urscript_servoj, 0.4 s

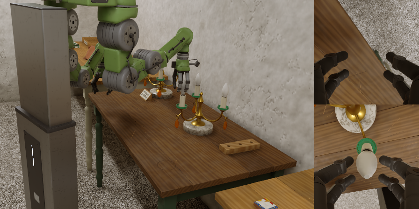R joints -11 6 85 19 124 142 -104, 555 -102 259, 0 0 -100, -51 -86 0, 42, tips 18 -29 146, 18 29 147, -18 29 147, -18 -29 146. L joints 30 0 35 80 65 -154 -22, 440 407 124, 0 0 -100, -55 83 0, 63, tips 19 40 147, 18 -39 146, -18 -40 147, -18 40 146. Torso joints 740. Base. Camera -618 -1091 722, 67 66 -34, 71 -70 5
servoj([-0.1994, 0.0977, 1.4897, 0.3383, 2.1652, 2.4871, -1.8098]) # right
rq_move(170) # right
set_thumb([0.018, -0.029, 0.146]) # right
set_index([0.018, 0.029, 0.147]) # right
set_middle([-0.018, 0.029, 0.147]) # right
set_ring([-0.018, -0.029, 0.146]) # right
servoj([0.5285, -0.0014, 0.6032, 1.4012, 1.1342, -2.6811, -0.3790]) # left
rq_move(127) # left
set_thumb([0.019, 0.040, 0.147]) # left
set_index([0.018, -0.039, 0.146]) # left
set_middle([-0.018, -0.040, 0.147]) # left
set_ring([-0.018, 0.040, 0.146]) # left
set_torso([0.740])
set_base([0.000, 0.000, 0.0000])

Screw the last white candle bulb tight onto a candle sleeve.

servoj([-0.1793, 0.0712, 1.5286, 0.3241, 2.1699, 2.4832, -2.4245]) # right
set_middle([-0.018, 0.030, 0.147]) # right
servoj([0.5286, -0.0031, 0.6089, 1.3991, 1.1389, -2.6865, -0.3746]) # left
rq_move(126) # left
set_thumb([0.019, 0.039, 0.146]) # left
set_index([0.018, -0.040, 0.146]) # left
set_ring([-0.018, 0.039, 0.147]) # left
set_torso([0.739])
